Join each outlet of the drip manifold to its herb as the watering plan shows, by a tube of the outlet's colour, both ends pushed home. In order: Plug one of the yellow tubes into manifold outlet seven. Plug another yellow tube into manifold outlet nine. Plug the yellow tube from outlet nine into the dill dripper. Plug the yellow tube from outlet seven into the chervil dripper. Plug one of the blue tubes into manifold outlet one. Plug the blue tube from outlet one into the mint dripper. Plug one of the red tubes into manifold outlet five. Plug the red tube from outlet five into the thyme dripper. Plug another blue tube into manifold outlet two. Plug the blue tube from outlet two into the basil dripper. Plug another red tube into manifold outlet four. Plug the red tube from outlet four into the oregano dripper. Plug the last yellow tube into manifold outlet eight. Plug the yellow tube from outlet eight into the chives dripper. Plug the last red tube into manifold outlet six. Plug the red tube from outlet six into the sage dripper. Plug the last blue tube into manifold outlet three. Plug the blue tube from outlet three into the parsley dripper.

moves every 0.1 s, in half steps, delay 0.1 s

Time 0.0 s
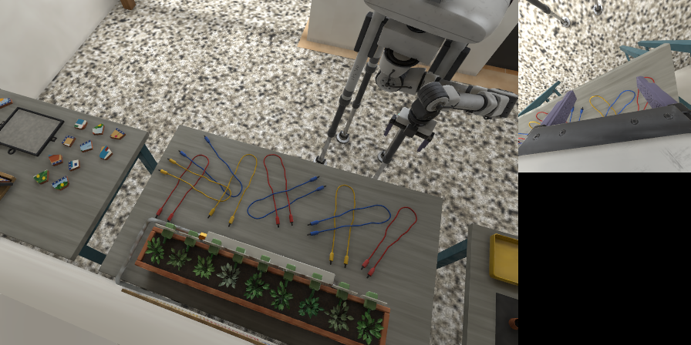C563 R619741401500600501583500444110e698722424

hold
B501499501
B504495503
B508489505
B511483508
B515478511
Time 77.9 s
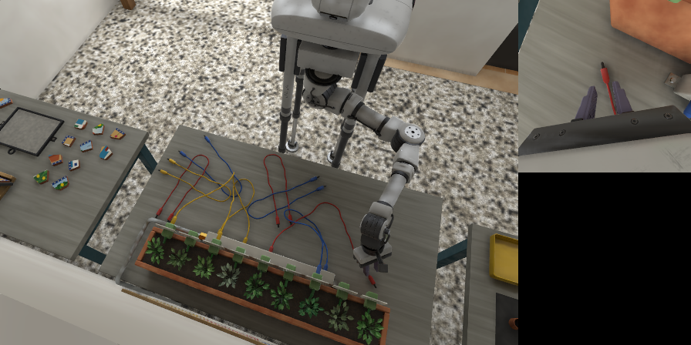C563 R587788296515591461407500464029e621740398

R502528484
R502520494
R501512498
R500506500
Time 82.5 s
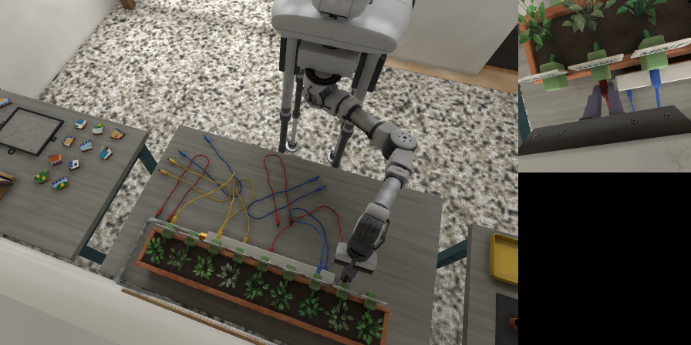C563 R559763290487591461406500533012e611731388

R500500503
hold
hold
R499500502500500500514
hold
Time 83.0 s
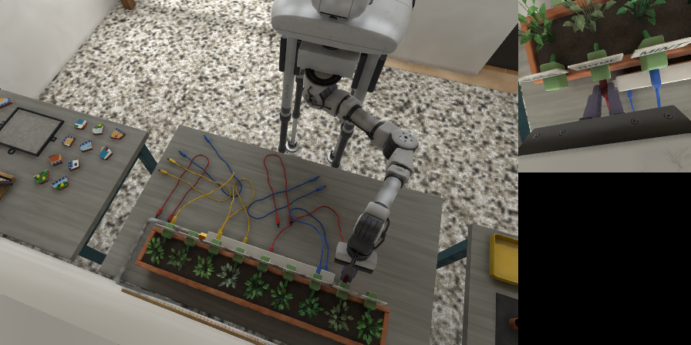C563 R559763290486591460405500533012e612731389

hold
hold
R503498502
R506484515500504497500
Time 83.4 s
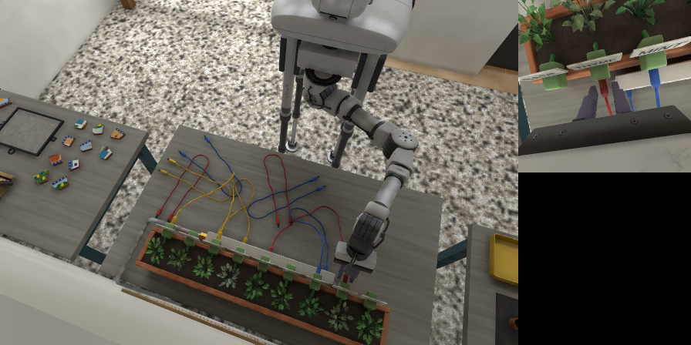C563 R559763290486591460406500533026e612731389

R511466531499510494503
R513450561501524486500
R514444589503540477500
R510460611505558468500
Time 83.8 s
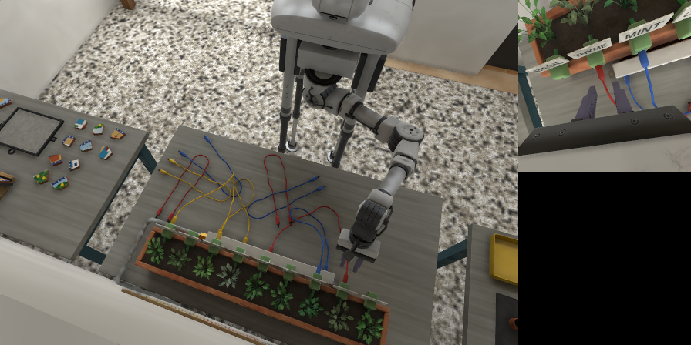C563 R561754303489592462413510549029e618725396

R502484621507572462500
R493500613510580462500
R488508600512582461500e518488526
R485514587514582463500e509492515
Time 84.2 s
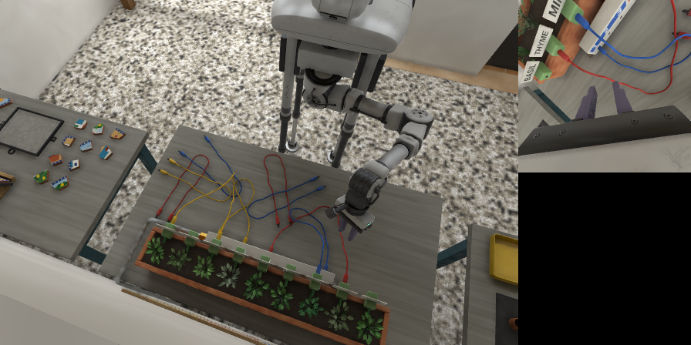C563 R560752327496596471458525587029e625721405

R484516582514584465500e504494508
R484516576517584468500e500494503
R483518570519584469500e497464510
R483520568521584470500e494460508
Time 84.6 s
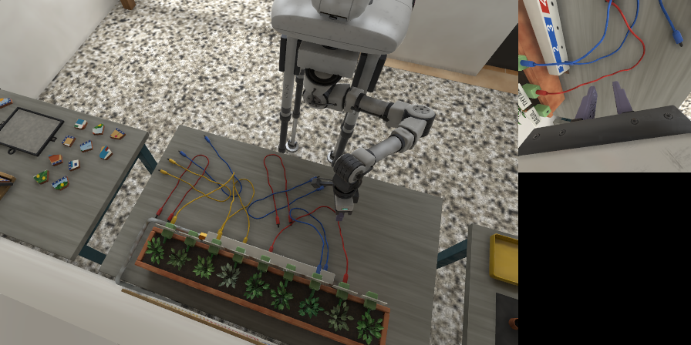C563 R557756343505598481524517596029e625717407

R483518568521584473500
R482520565523584477500e490474500
R481520564526584480500e488470499
R481520564528584481500e487490487
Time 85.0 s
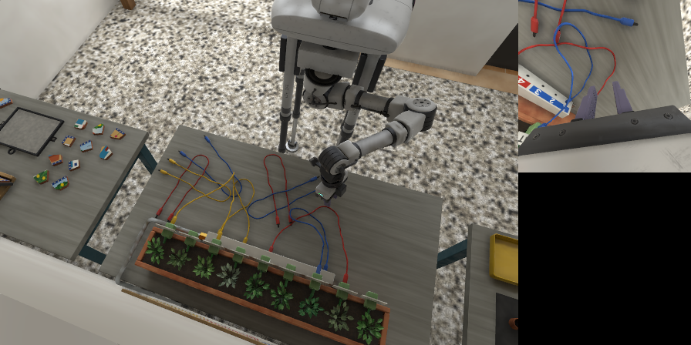C563 R553760357514599491577495563029e623711407

R480524561529584482500e485500481
R479526560531582483500e481484482
R477526558533582487500e478486480
R476528557534582489500e481506470
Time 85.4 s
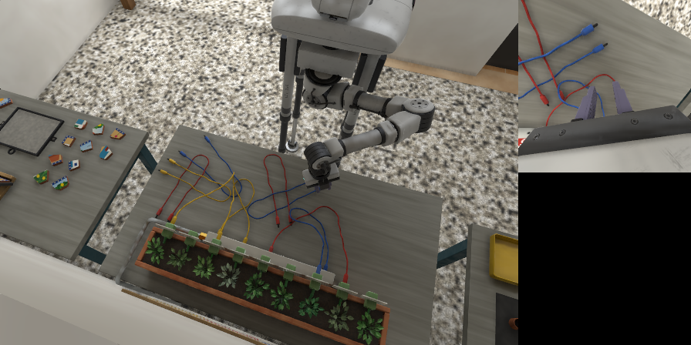C563 R549765371523597501597477503029e620710403

R475534554536582493500e472496471
R473538550538580494500e469498465
R470542548539580495500e463522453
R467548543540580498500e457520451
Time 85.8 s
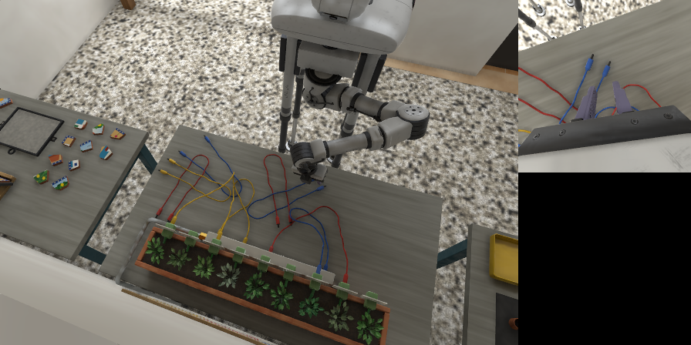C563 R543775383533594512573483434029e613712395

R466552537540574501500e454514454
R472542526533556500500e461520459
R481530515520536500500
R491516508510518500500
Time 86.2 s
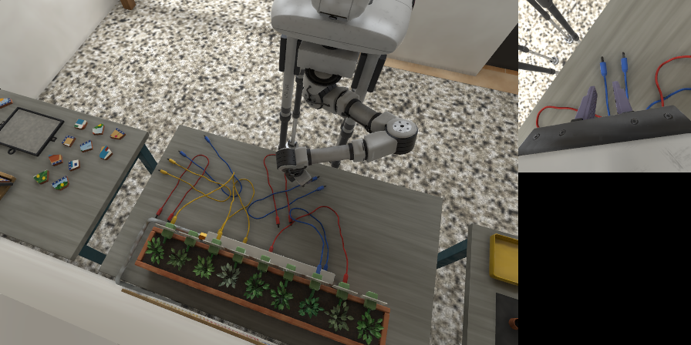C563 R538782388538591518545499411029e604716386

R498504503
hold
hold
R510506503
R522512507
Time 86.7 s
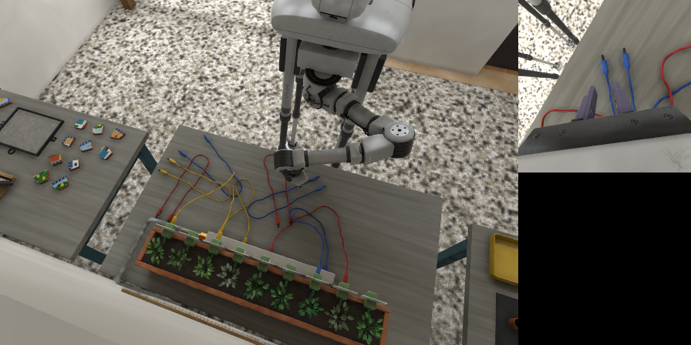C563 R538783388539590518543500410029e605717386

R539520512
R549528515
R540534514
R522536507
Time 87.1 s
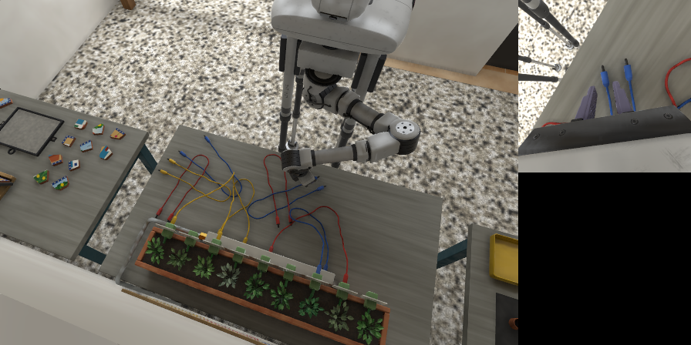C563 R547789391538591518543500410029e613720392

R508528503500502500500
R503516502
R502506501
hold
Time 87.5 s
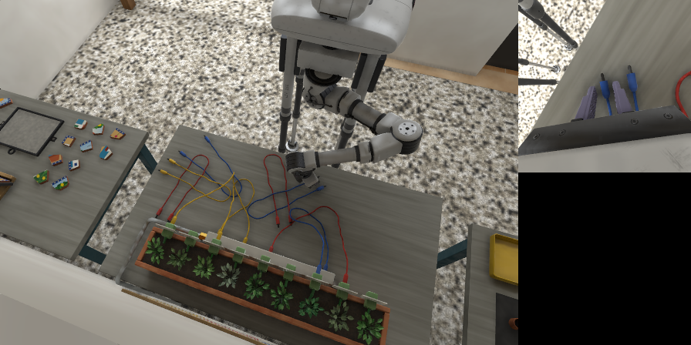C563 R548793392538591518542500409029e613722392

R501502498500500500470
hold
hold
hold
hold
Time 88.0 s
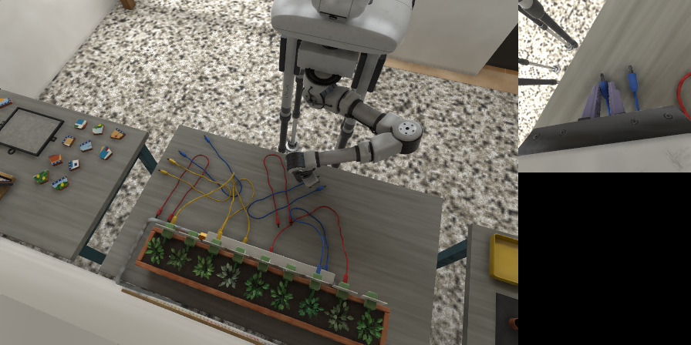C563 R548793392538591518542500409012e614722392

hold
R500502500
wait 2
R500482500
R500460500499498502500
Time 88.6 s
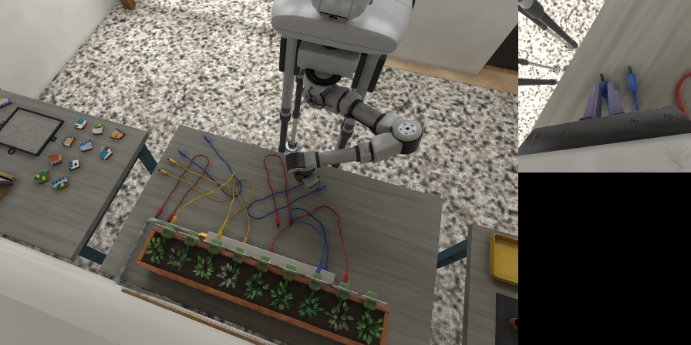C563 R548792392538591518542500409012e614721392

R497436498496494502500
R494422495492488501500
R485414486479472504500
R478410480467454510500
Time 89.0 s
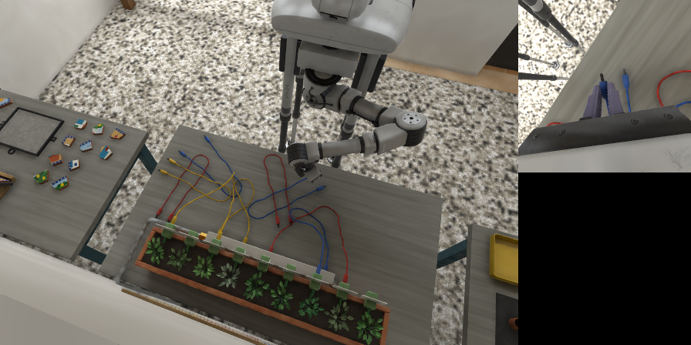C563 R546776390535593514552493415012e615712397

R470406474461440515500e508432545
R466402469458432521500e506432551
R463402466459426524500e510462536
R465402467461424528500e509480527
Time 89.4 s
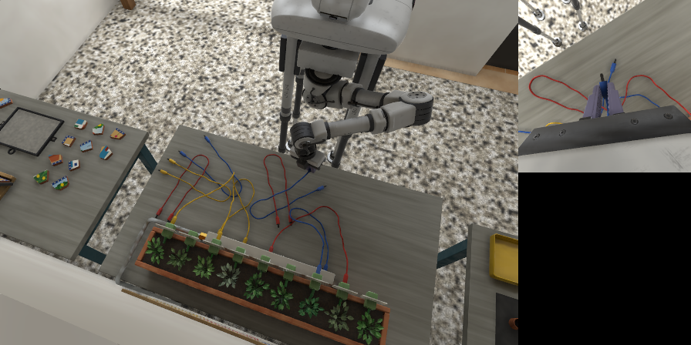C563 R538753383517599495591483462012e616700406

R465402467465424531500e509494515
R465400467467424535500e503488515
R463402466472424539500e501494506
R463400466474424543500e497494500
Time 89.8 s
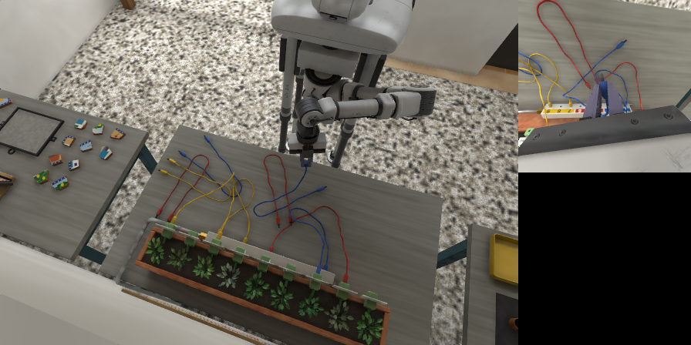C563 R532734377501598479599502512012e617697409

R463400466479426547500e493500492
R465400467482428549500e492492497
R465398467485430555500e489496491
R463398469489432557500e488490493
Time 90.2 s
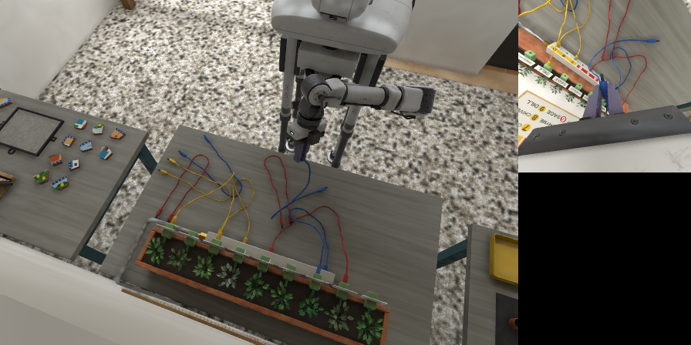C563 R523709369480589459565543562012e615696408

R463398466492434559500e484494485
R465396467494436563500e481492485
R465398467498440567500e479498478
R466396469501442570500e473502469
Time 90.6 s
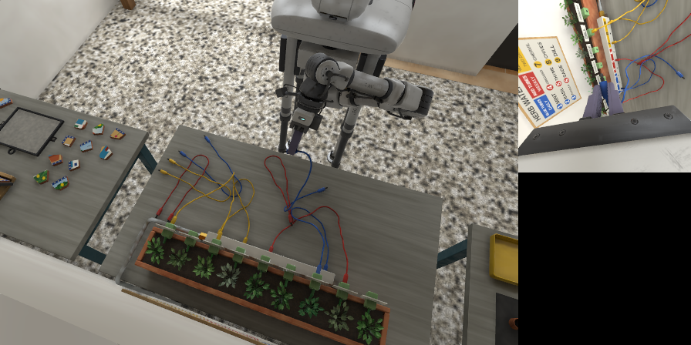C563 R515687362464574444504562578012e611694404

R466396469505446572500e471500469
R466396469506450573500e466498469
R469400471507456572500e465498470
R473406476508462567500e462498470
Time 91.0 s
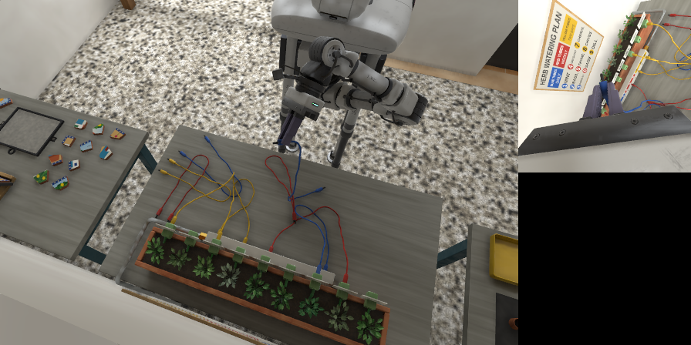C563 R509667357453558433453547574012e604693398

R481416482507472556500e462500470
R489428489507480546500e471494482
R495436494507484536500e482488496
R498440496505488529500
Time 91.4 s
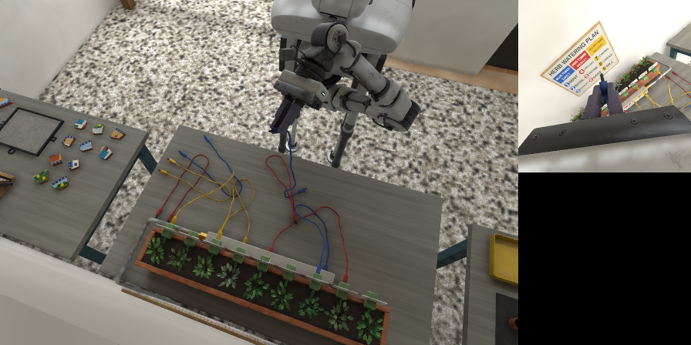C563 R506649354447543427426519565012e598692394

R501442498503490528500
R508442496505488526500e481490495
R527442491506488522500e477494490
R550444481506486515500e490488503
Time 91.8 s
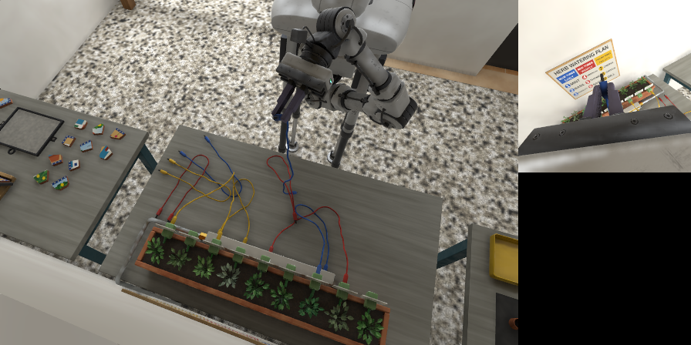C563 R510636352446536424419502559012e594689393

R583444468504482508500e508480522
R608446462503480502500e518478532
R620454459503480500500e521480534
R626464459502478497500e524484531
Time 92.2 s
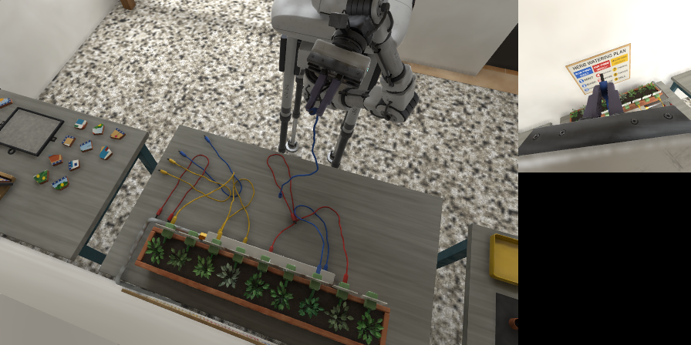C563 R529626345455537419413499549012e597685399

R627478457502478497500
R627490457501478498500
R627498457500478500500
R626502456498478499500
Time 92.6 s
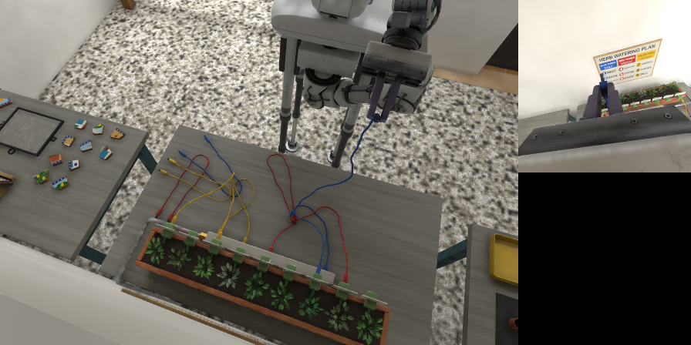C563 R560623335470539413405500532012e603684405

R626512456498478499500e532520515
R624524458497478500500e537530508
R623544459497480500500e548548507
R616564461497480500500
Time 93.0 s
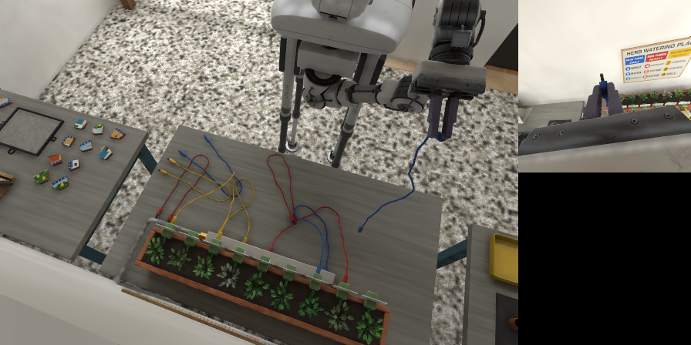C563 R587630326484537408402500517012e612691408

R587586469500484500500
R552600479505488496500
R504610495512496494500
R465620509519502495500
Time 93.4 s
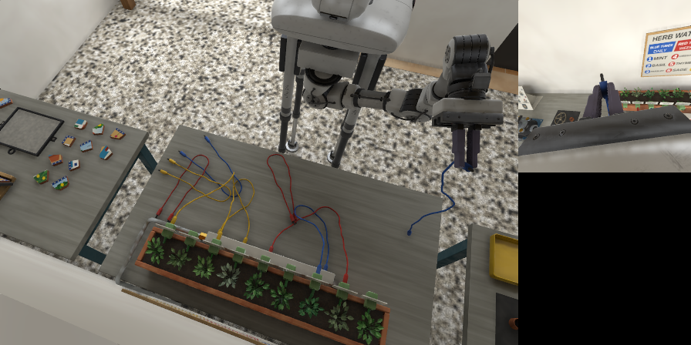C563 R596649322491540409401502510012e623707409

R444626517524504496500
R435630518525506494500
R432630518525506494500
R432628518525506494500e514532508
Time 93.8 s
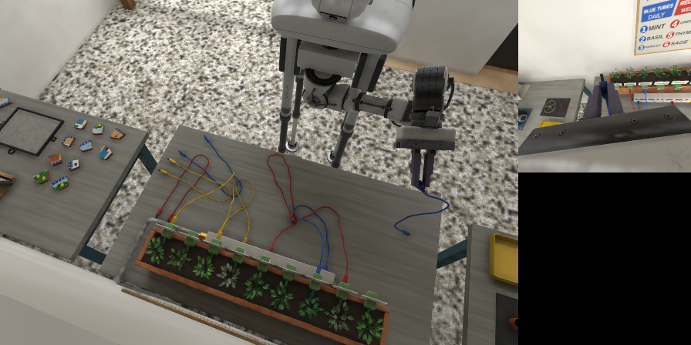C563 R583677326490555417401504514012e627719409

R434628520525508494500e515524514
R436628521525508497500e511532506
R436628516525508497500e500542487
R439630510524508496500
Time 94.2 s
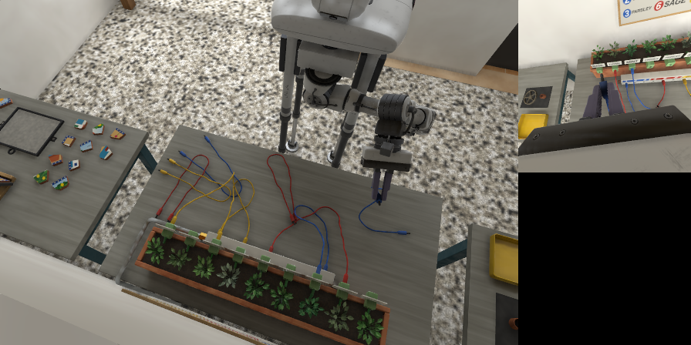C563 R569705330489570429402504520012e629727409

R444632504524508496500
R449634501522508497500
R451636495522508497500
R453636492521506496500
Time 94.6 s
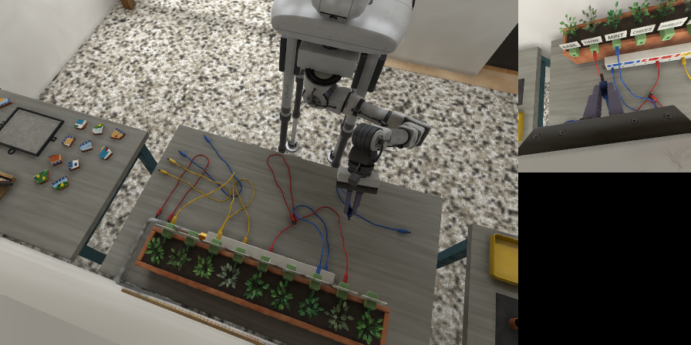C563 R556738330487582444404503527012e627738405

R456636491521506496500
R456632491520508498500
R459624488517508498500e476560479
R465614483514506498500
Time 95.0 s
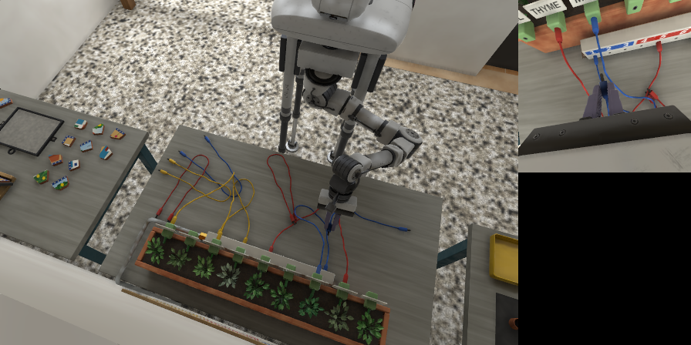C563 R547766327486589457405501532012e623750401

R471598475510502500500
R479580468506502499500
R484568465
R487562465
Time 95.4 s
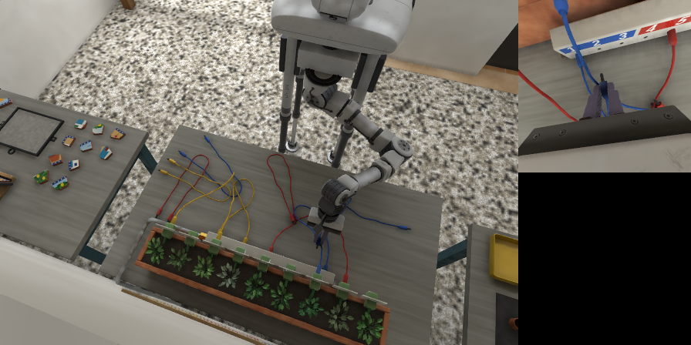C563 R543782321486591461406500533012e618758397

R489550469
R493538477
R497520488
R498506496
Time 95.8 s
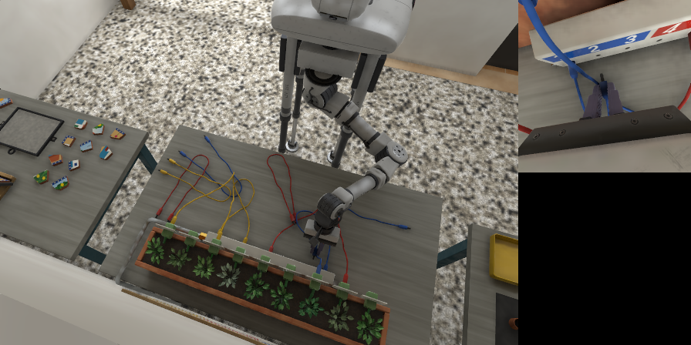C563 R541790316486591460406500533012e616761396

hold
hold
hold
hold
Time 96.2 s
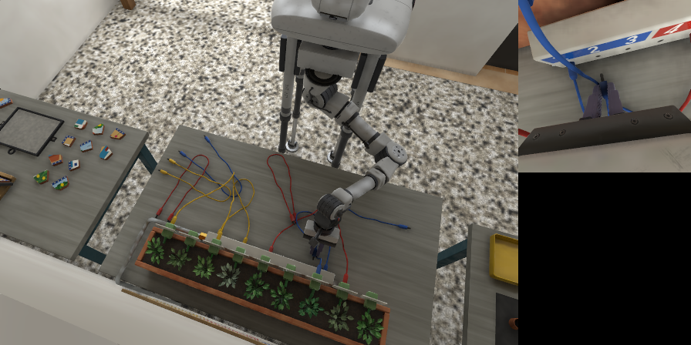C563 R541790316486591460406500533012e616761396

hold
hold
R498500493
R494500488
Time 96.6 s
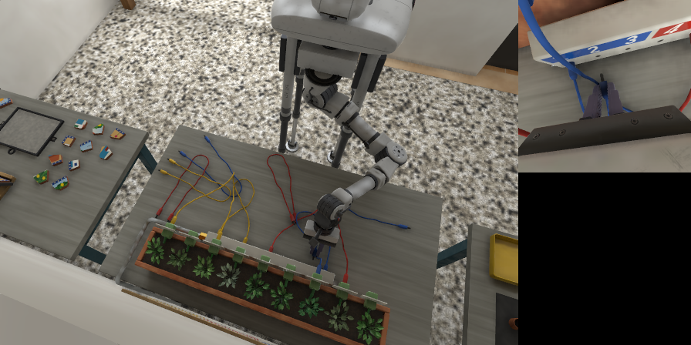C563 R540790315486591461406500533012e615761395

R490500477
R488498470
R488498473
R492500478
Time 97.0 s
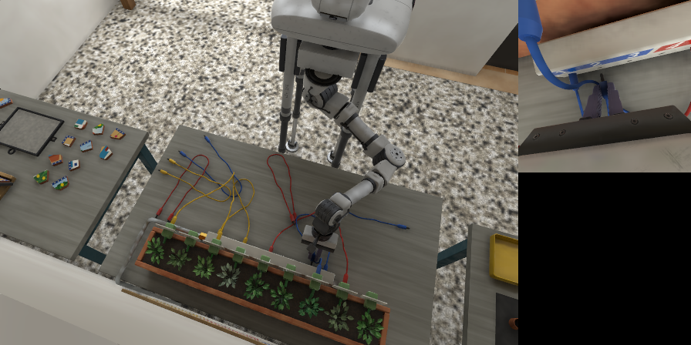C563 R538790310486591461406500533012e612760392

R493500479
R493500479
R492500481
R492500481
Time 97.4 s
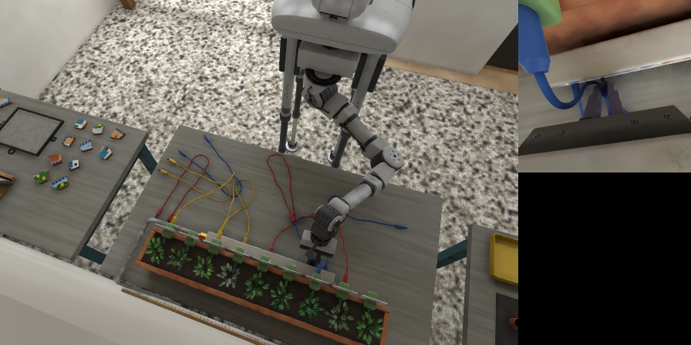C563 R537790307486591462406500533012e609759389

R492500481
R495500484
R495500486
hold
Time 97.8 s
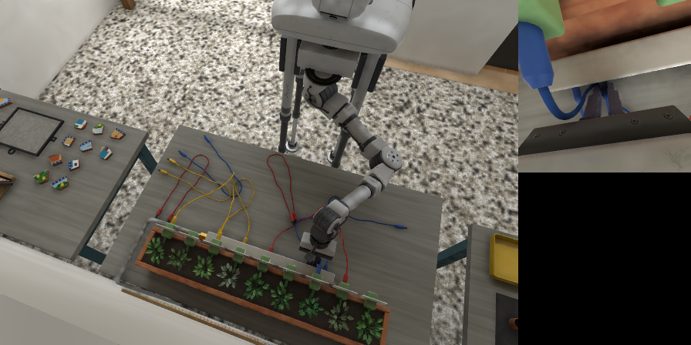C563 R537789306487592463406500533012e608758388

hold
hold
R498502493
R500502500
R500502503
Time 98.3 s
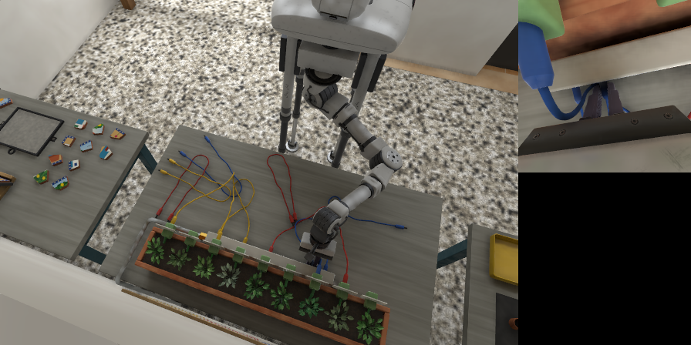C563 R537789306486591462406500533012e609758389

R500500503497500500500
hold
hold
R500500503500500500515
